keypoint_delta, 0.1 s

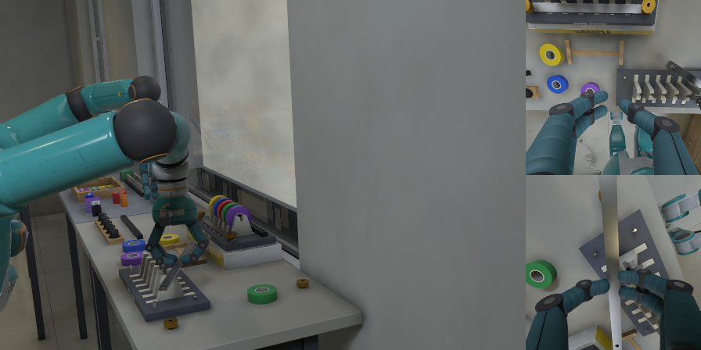R -193 402 1215, 0 100 1, -100 0 9, 10, tips 0 -13 130, 12 14 131, -12 14 131. L -276 294 1447, 0 100 1, 35 1 -94, 15, tips 0 17 146, 12 -16 147, -12 -16 147. Base. Camera 487, -1 18 98, 100 6 0

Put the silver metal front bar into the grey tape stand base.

R452493529490500504510500491t500514490i500488494m500488494 L500500500501500496498500504t500500500i500500500m500501500 B500500500
